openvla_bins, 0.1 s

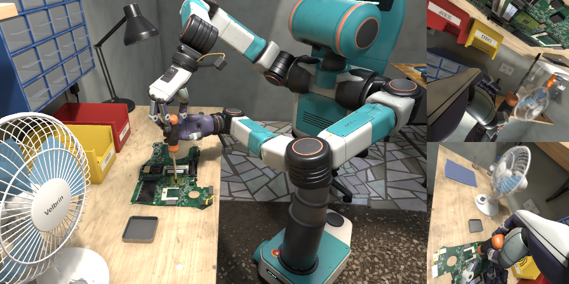R -104 -45 717, -1 84 54, -73 36 -58, 25, tips 16 24 122, 23 63 123, 6 66 122, -8 28 64, -17 31 57. L -96 -11 783, -30 20 -93, 95 -2 -31, 46, tips 15 -17 122, 21 -78 123, 4 -78 123, -13 -78 120, -27 -80 107. Camera 1455, 0 -85 -53

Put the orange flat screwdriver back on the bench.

128 128 128 128 128 128 28 128 128 128 128 128 128 128 128 128 128 128 128 128 128 128 126 129 122 128 128 128 126 128 128 128 128 128 128 128 128 128 128 128 128 128 128 128
